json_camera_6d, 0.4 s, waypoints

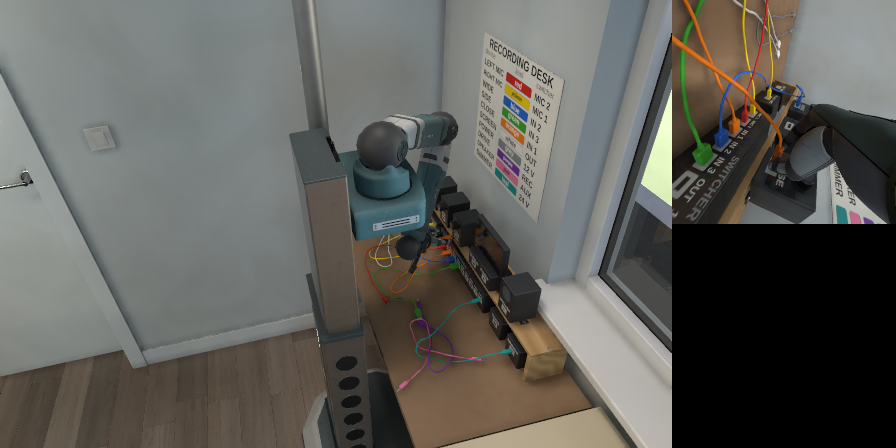R 364 47 1675, 89 15 43, -27 -59 76, 7, tips 14 31 124, 15 60 126, 7 45 63. Base. Camera 1219, -9 -79 -60
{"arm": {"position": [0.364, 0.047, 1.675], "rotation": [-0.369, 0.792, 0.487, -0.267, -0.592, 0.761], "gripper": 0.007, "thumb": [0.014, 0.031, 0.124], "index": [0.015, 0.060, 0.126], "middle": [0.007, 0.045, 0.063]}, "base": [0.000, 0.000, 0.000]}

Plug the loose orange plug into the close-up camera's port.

{"arm": {"position": [0.373, 0.046, 1.675], "rotation": [-0.373, 0.780, 0.503, -0.248, -0.606, 0.756], "gripper": 0.000, "thumb": [0.017, 0.051, 0.118], "index": [0.019, 0.041, 0.119], "middle": [0.007, 0.045, 0.062]}, "base": [0.000, 0.000, -0.001]}
